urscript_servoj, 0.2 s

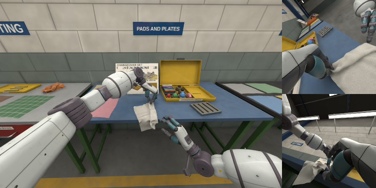R joints 99 64 -109 116 -98 -61 157, 672 -137 853, 76 63 -18, 13 12 98, 53, tips 21 21 153, 30 94 154, 6 94 154. L joints 112 12 -67 54 97 -76 -54, 903 -78 877, 1 0 -100, 1 100 0, 0, tips 18 -53 153, 33 -59 154, 7 -63 155. Torso joints 324. Base. Camera 257 0 1301, 88 0 -48, 0 -100 0
servoj([1.7352, 1.1109, -1.9013, 2.0240, -1.7162, -1.0615, 2.7376]) # right
rq_move(142) # right
set_thumb([0.021, 0.021, 0.153]) # right
set_index([0.030, 0.094, 0.154]) # right
set_middle([0.006, 0.094, 0.154]) # right
servoj([1.9500, 0.2137, -1.1641, 0.9503, 1.6975, -1.3293, -0.9393]) # left
rq_move(255) # left
set_thumb([0.018, -0.053, 0.153]) # left
set_index([0.033, -0.059, 0.154]) # left
set_middle([0.007, -0.063, 0.155]) # left
set_torso([0.324])
set_base([0.000, 0.000, 0.0000])

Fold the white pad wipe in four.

servoj([1.7381, 1.0953, -1.9037, 2.0092, -1.7125, -1.0697, 2.7392]) # right
set_thumb([0.021, 0.022, 0.153]) # right
set_index([0.030, 0.095, 0.154]) # right
servoj([1.9495, 0.2132, -1.1639, 0.9490, 1.6977, -1.3292, -0.9414]) # left
set_thumb([0.025, -0.079, 0.142]) # left
set_index([0.028, -0.043, 0.147]) # left
set_middle([0.007, -0.052, 0.150]) # left
